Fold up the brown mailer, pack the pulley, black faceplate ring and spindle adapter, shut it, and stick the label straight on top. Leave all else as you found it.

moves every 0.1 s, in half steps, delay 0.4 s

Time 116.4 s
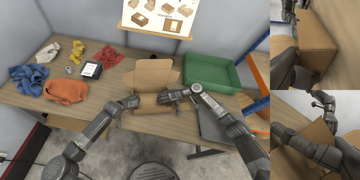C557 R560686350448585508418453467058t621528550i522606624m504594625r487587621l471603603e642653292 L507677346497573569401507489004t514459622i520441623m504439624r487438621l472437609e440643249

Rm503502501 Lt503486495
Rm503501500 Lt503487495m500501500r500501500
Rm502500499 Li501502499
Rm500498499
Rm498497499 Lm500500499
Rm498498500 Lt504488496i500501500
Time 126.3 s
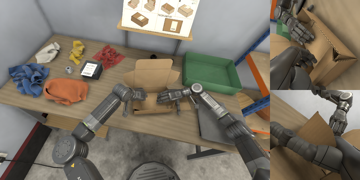C557 R561686351446584509419451468062t621523547i522606624m507595627r487587621l471603603e643653292 L513670346488589543401491491060t515491625i521416626m504415625r487415621l473413609e449633265

Rm501502498 L498512500504500497500l500505500
Rm506501499 L496518499506500497500t500495500m500505500r500505500l500505500
Rt500500501m505500501 L496520499509500496500t500496500i500498500m500505500r500505500l500505500
L494518499511502494500t500496500m500505500r500505500l500505500
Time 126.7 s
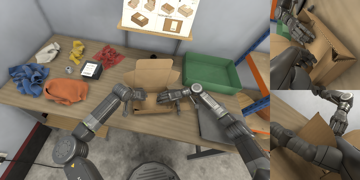C557 R560686350447584508419452467062t621523547i522606624m500594625r487587621l471603603e643653292 L513670346488590543401491491060t515491625i521416626m504416625r487416621l473413609e449633266

Rm500499502 L492518499511502492500t500496500m500505500r500505500l500505500
Rm499498502 L492516499511500492500t500496500m500505500r500505500l500505500
Rm499498503 L491514497511500492500t500496500m500500499r500504500l500505500
Rm499497502 L489510498511500492500t500495500m500499500r500504500l500505500
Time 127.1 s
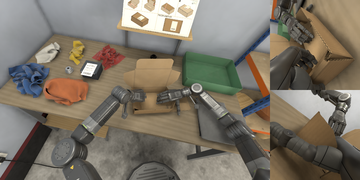C557 R560686351447585509418452467063t621523547i522606624m504596624r487587621l471603603e643653292 L512672346490588546401494490050t515485625i521420625m504422625r487422621l473419609e447635263

L490508500510500490500r500504500l500505500
Rm499495499 L490506500510498490500t500495500r500504500l500505500
Rm500497498 L492504499510498490500t500495500r500504500l500505500
Rm501499498 L492504499510500490500t500495500r500499500l500505500
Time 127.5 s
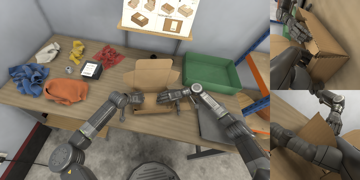C557 R561686351447585509418452467063t621523548i522606624m504595626r487587621l471603603e643653292 L511675346495585553400500491045t515481625i521417626m504426626r487428621l473426609e445639259

Rm502499498 L490502500512500488500t500495500l500505500
Rm502499498 L489500498512498486500t500495500l500505500
Rm502499499 L491500497512498486500t500495500l500505500
Rm501499501 L492498499510498488500t500496500r500501500l500500499
